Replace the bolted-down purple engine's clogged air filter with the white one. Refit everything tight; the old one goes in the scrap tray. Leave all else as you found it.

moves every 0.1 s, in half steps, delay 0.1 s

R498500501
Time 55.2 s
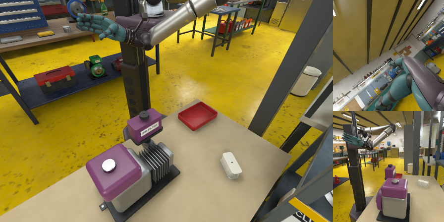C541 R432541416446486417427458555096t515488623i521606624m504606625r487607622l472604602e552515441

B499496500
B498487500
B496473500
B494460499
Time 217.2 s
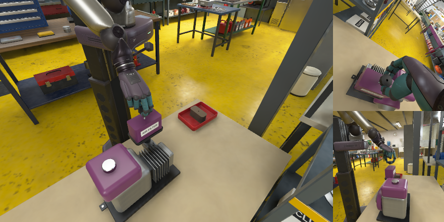C541 R481590357500600500556500417025t515525624i524566625m506564625r490542556l478542551e406472391

R501498502
hold
hold
R503498503
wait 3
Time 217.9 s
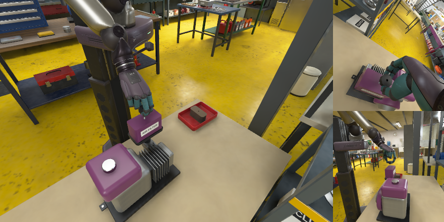C541 R482590357500600500556500417025t515525624i524566625m506564625r490542556l478542551e406472391

R500506500499500498500
R499512498501500497500
R497514499
R500512500i498488496m500491497r499501500
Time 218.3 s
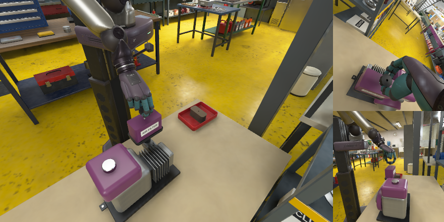C541 R481591357501600500556500417025t515525624i524566625m506564625r490542556l478542551e405474390

R501510502499500498500
R501508504
R501506502
hold
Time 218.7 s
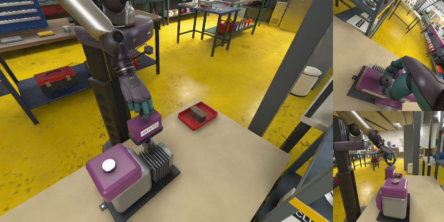C541 R482593357502600500556499417025t515524624i524565625m506564625r490543556l478542551e404477389

hold
hold
R501504502501500502500
R501510502
R501512502499500504500
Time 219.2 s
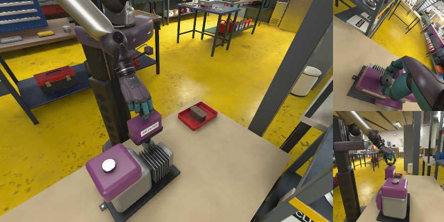C541 R482594357501600500556500417025t515524624i524565625m506564625r490543556l478542551e404477389

R499512503499506503500
R499508503499530503500
R499504503500558500500e514532470
R501500502500580500500e528538457
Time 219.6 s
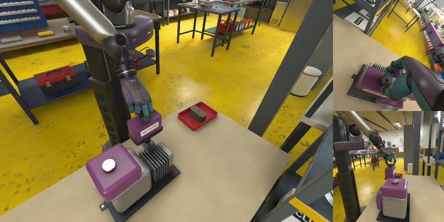C541 R481595357500600500548500412025t515524624i524565625m506564625r490543556l478542551e406481385

R501500502500588500500
R501500502501590502500e558542446
R501500502501590502500
R501500502501590502500e562544451
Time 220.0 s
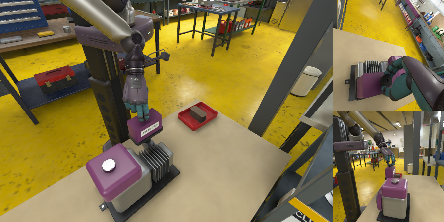C541 R481595357500600500497500400025t514524624i524565625m506564625r490543556l478542551e414488377

R500500500501590502500
R502500499501590502500e559544460
R502500499501590502500
R503500501500590500500t505522494i498490497e547544470
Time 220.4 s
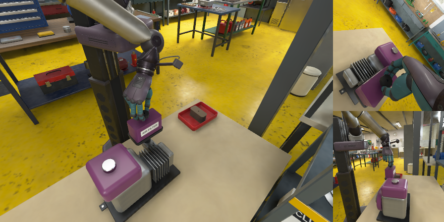C541 R481596357500600501446501416025t513524624i524564625m506564625r490543556l478542551e423495370

R502500499498590501500
R502500499500590500500e531544480
R502500499500590500500e533524485
R502500499500590500500e532508490
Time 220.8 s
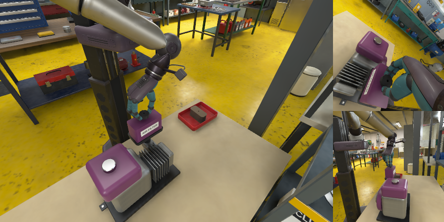C541 R481596357500600500410500456025t513524624i523565625m506564625r490543556l478542551e429501366

R502500499500584500500t507522494
R503500497500560500500
hold
R501500497
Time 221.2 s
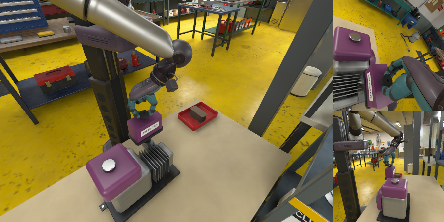C541 R481596357500600501400500499025t513524624i523565625m506564625r490543556l478542551e433502365

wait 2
Rt505516496i499491498m500493497
Rt502506499i500497499m500497499
Rt500499500i500501500m500501500
Rt500497500i500503500m500503500
Rt500495500i500505500m500505500
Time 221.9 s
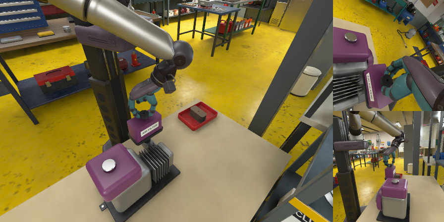C541 R481596357500600501400500501028t513523624i523567625m506565625r490543556l478542551e433502365

R501500497t501486500i500515500m500517500r500499502l500499504
Rt501490500i500513500m500518499r500498506l500499503
Rt501494500i500509500m500513499r500499504l501498506
Rt501500500m500502500l501500503
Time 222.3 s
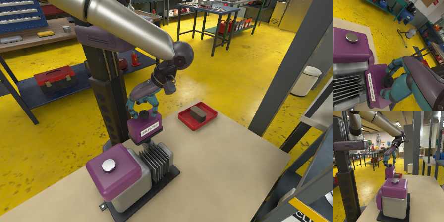C541 R482596357500600501400500501054t514512624i523580625m506582625r490541560l478541554e433502365

Rr501498504l500500503
R497498503l500500502
R489498506m500498500
R479496507r500501502l501499502
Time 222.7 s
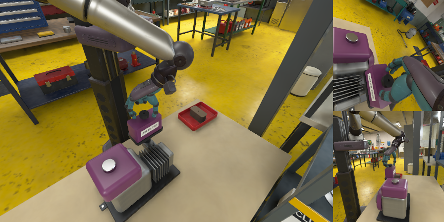C541 R481596357500600501400500501054t515513624i523581625m506582625r491539564l478540558e432502365

R469498495500492500500
R464498480500482500500
R464500474500476500500
R463500476500476500500
